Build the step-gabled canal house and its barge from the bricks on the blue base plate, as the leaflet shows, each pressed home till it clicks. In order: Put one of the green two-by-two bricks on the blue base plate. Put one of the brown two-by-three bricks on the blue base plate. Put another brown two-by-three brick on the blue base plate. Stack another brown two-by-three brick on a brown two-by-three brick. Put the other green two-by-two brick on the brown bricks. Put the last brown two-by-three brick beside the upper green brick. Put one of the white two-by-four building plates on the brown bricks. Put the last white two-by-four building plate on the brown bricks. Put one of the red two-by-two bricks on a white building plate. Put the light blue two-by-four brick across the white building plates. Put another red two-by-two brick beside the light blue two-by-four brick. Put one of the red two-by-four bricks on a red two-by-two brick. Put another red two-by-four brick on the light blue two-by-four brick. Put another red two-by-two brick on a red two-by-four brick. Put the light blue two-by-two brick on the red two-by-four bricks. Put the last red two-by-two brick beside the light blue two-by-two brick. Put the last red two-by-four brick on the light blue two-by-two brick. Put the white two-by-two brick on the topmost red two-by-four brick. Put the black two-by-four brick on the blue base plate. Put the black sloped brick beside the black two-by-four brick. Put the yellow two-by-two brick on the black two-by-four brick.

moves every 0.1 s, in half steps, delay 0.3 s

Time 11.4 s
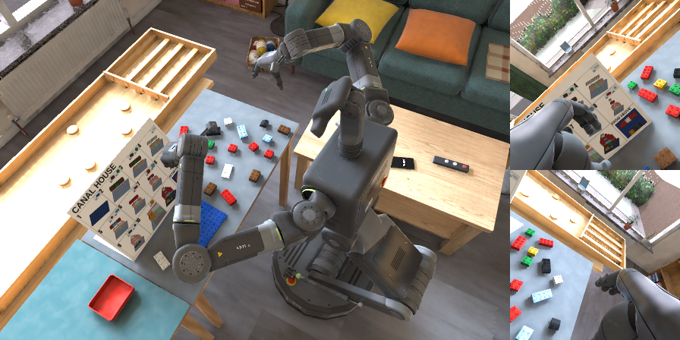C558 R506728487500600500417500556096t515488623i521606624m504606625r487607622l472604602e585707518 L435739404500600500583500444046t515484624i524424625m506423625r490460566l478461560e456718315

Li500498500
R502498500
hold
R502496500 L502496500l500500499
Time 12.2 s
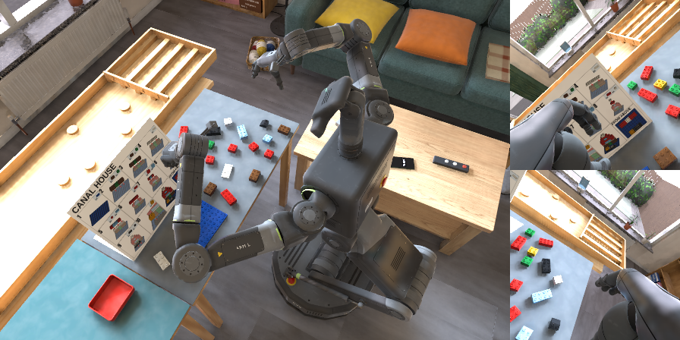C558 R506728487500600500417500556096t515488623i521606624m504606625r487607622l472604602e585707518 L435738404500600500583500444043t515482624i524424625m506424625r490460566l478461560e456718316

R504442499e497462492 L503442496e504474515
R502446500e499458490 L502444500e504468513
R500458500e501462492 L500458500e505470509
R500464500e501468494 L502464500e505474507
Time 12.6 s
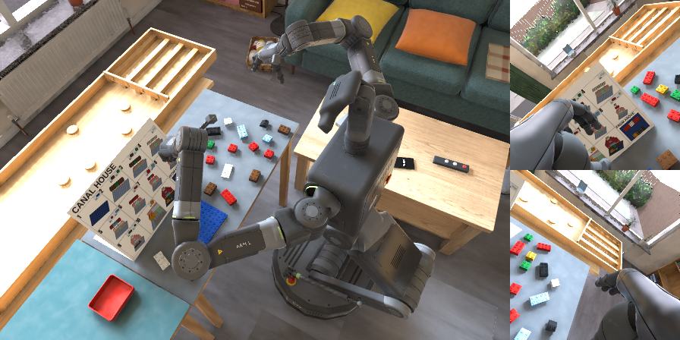C558 R506718486499600501417499556096t515488623i521606624m504606625r487607622l472604602e584703517 L436728403499600501583501444043t515482624i524424625m506424625r490460566l478461559e456715317

R500462500e503466494 L502462500e505474507
R502460498e503464494 L502458500e505472507
R502460498e503464494 L502460498e505472507
R502462500e503466494 L502462498e505474507
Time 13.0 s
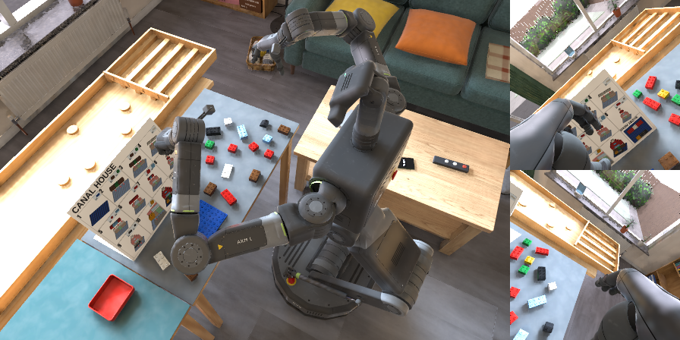C558 R506709486499600501417499556096t515488623i521606624m504606625r487607622l472604602e585695515 L435719403500600501583501444043t515482624i524424625m506424625r490460566l478461559e457709319

R502462502e501466494 L500464500e505476509
R500462500e501466494 L500462502e504476511
R500466500498500500500e501466496 L500466500e505478509
R500480500e500476498 L502478500498500500500e505490509
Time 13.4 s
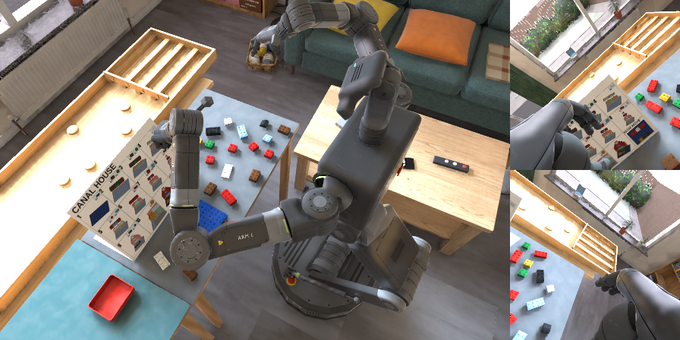C558 R506701486499600501417499556096t515488623i521606624m504606625r487607622l472604602e585688514 L435712403499600501583501444043t515482624i524424625m506424625r490460566l478461559e458703321

Re500492502 L502492500e501502510
Le499508506
hold
hold
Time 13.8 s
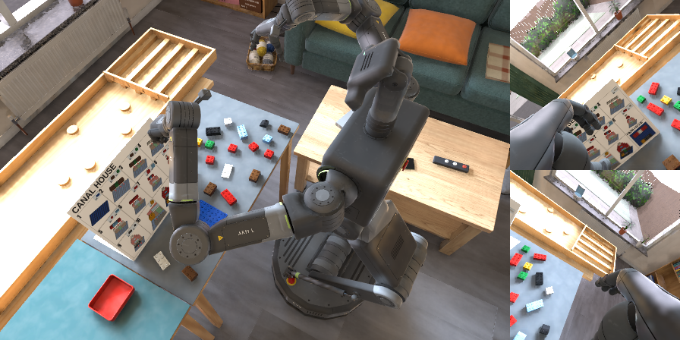C558 R506696487500600500417500556096t515488623i521606624m504606625r487607622l472604602e585682513 L435706404500600500583500444043t515482624i524424625m506424625r490460566l478461559e459699322

hold
B500500498
B499499492
B498497483
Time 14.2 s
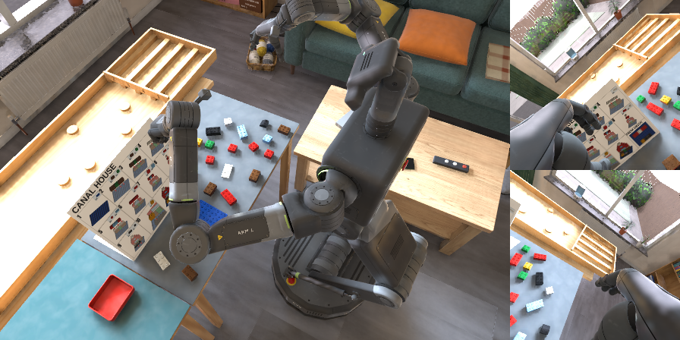C558 R505696487500600500417500556096t515488623i521606624m504606625r487607622l472604602e586682513 L435707404500600500583500443043t515482624i524424625m506424625r490460566l478461559e459700323

B496495471
R506498501500500500500 L506496501500500500500 B494493460
B493491451
R506496501 B492490443
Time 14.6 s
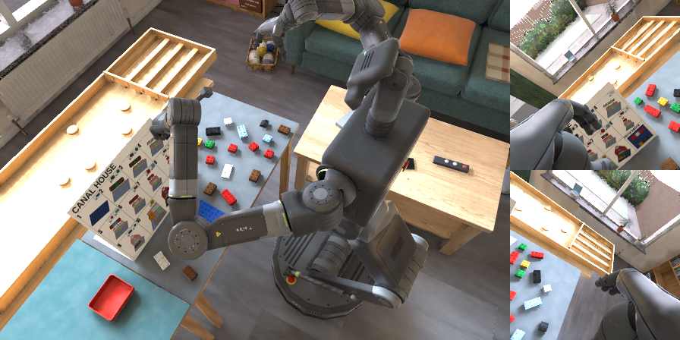C558 R509696489500600500419500559096t515488623i521606624m504606625r487607622l472604602e589682513 L436707408500600500581500441043t515482624i524424625m506424625r490460566l478461559e458700326

B491489435
B490488428
B489487423
L502496498 B488486419
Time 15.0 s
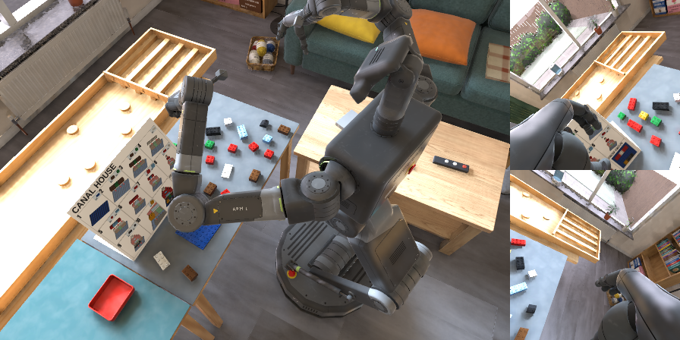C558 R531696499500600500429500570096t515488623i521606624m504606625r487607622l472604602e610682511 L446706430500600500571500430043t515482624i524424625m506424625r490460566l478461559e456700343

B488486416
B488486417
B488486418
B488486418
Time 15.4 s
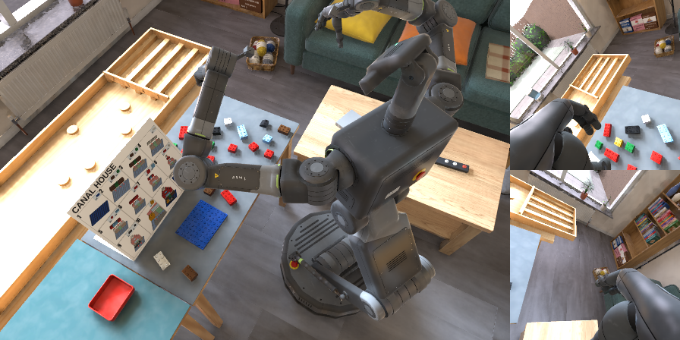C558 R564696507500600500447500585096t515488623i521606624m504606625r487607622l472604602e644682502 L466707459500600500553500415043t515482624i524424625m506424625r490460566l478461559e456700372

B489487423
B490488428
B491489433
B492490442
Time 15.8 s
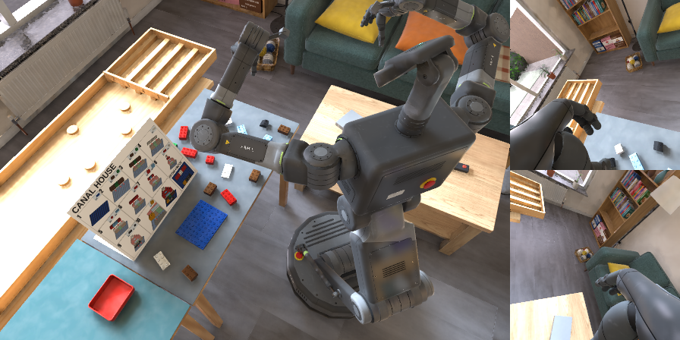C558 R601696508500600500468500595096t515488623i521606624m504606625r487607622l472604602e677682483 L494706484500600500532500405043t515482624i524424625m506424625r490460566l478461559e464700402

B493491450
B494493459
B496495469
B498496480
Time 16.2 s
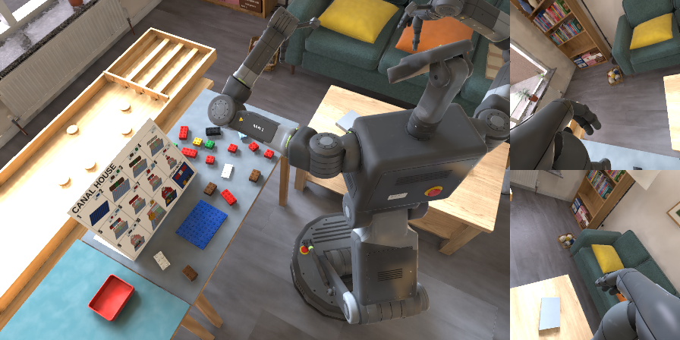C558 R629696502500600500486500599096t515488623i521606624m504606625r487607622l472604602e700682463 L520706498500600500514500401043t515482624i524424625m506424625r490460566l478461559e475700424

B499498492
hold
hold
hold
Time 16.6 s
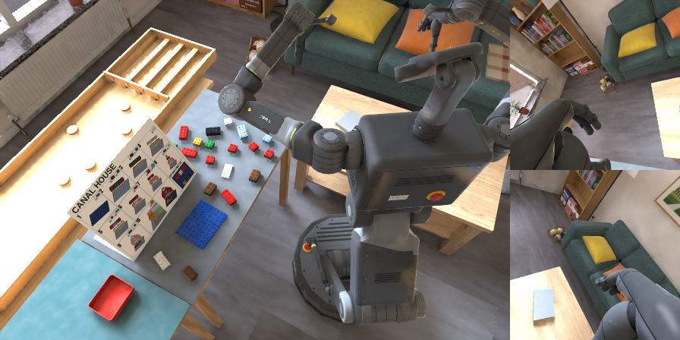C558 R640696498499600500494500600096t515488623i521606624m504606625r487607622l472604602e710682452 L531706503500600500506500400043t515482624i524424625m506424625r490460566l478461559e482700434

hold
hold
hold
hold
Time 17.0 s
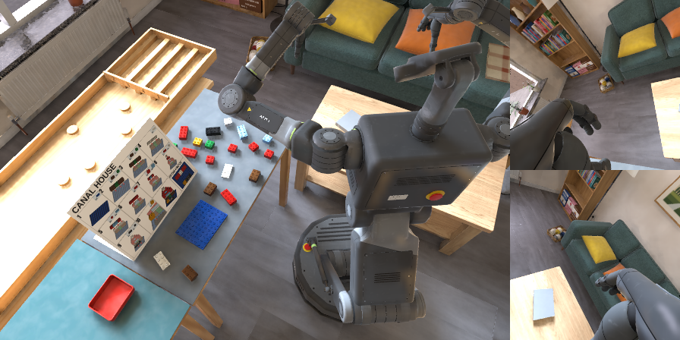C558 R640696498500600500494500600096t515488623i521606624m504606625r487607622l472604602e710682451 L531706503500600500506500400043t515482624i524424625m506424625r490460566l478461559e482700435

hold
Le511518510
Le520536517
Le531548525
Le535548525
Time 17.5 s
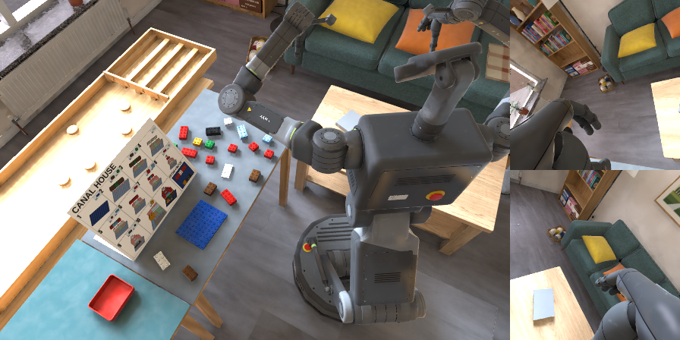C558 R640696498500600500494500600096t515488623i521606624m504606625r487607622l472604602e710682451 L531706503500600500506500400043t515482624i524424625m506424625r490460566l478461559e482700434

Le539548526
Le543546526
Le537536522
hold
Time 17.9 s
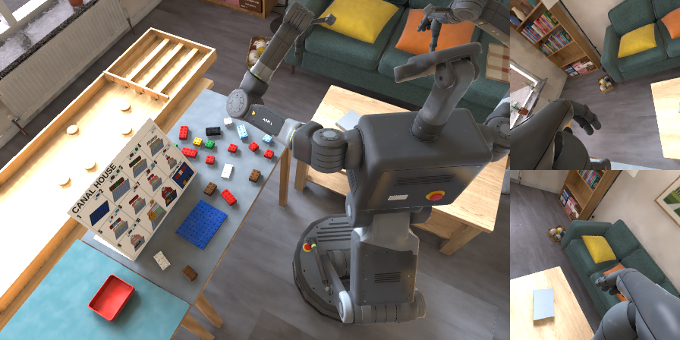C558 R640696498500600500494500600096t515488623i521606624m504606625r487607622l472604602e710682451 L531706503500600500506500400043t515482624i524424625m506424625r490460566l478461559e488709439

hold
hold
L477498489500502500500e471488478
L451498479500506500500e440476451
